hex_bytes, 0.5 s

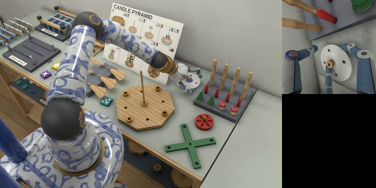R 179 845 873, 64 73 22, -75 66 -1, 73, tips 0 -42 146, 40 21 146, -41 22 146. Base. Camera 879, -6 72 69, 100 8 0

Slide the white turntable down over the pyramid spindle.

7FC7F27F48008008007DE8007AB81386F8518137B2847811800800800
